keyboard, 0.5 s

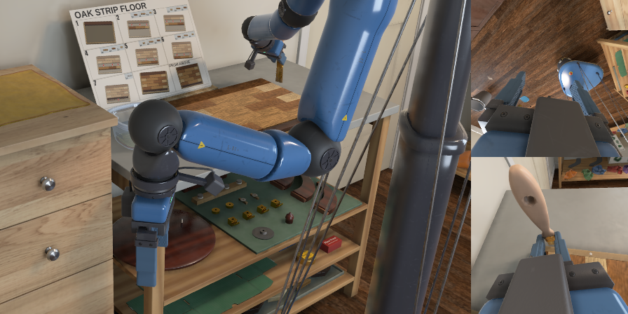R 191 707 2135, 43 62 66, 84 0 -55, 22. L -85 618 860, 0 100 0, 7 0 100, 94. Base. Camera 1626, 3 45 89, 100 -7 0

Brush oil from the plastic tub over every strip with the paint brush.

R> a73 r1 s71 k3 j2 x22
